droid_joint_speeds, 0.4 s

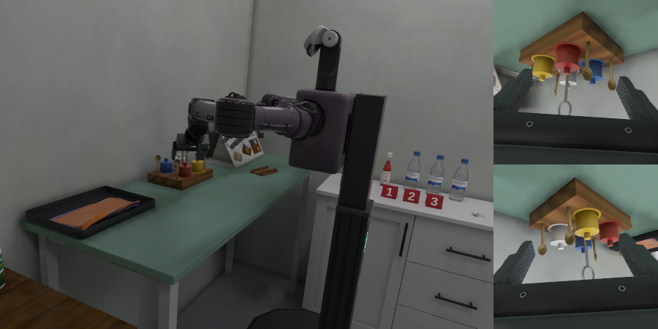R joints 97 77 -97 125 -44 1 91, 500 -167 158, 48 53 -71, -74 67 0, 100. L joints 111 77 -112 126 -41 1 93, 499 168 159, 48 -52 -71, 73 68 0, 100. Torso joints 715. Base. Camera -221 1312 489, 37 -89 -25, -91 -40 8

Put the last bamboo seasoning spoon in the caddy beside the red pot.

[0.05, 0.17, 0.07, 0.22, -0.10, -0.05, 0.15, 0.00, 0.07, 0.18, 0.08, 0.22, -0.15, -0.06, 0.14, 0.00, 0.000, 0.000, 0.000, 0.000]
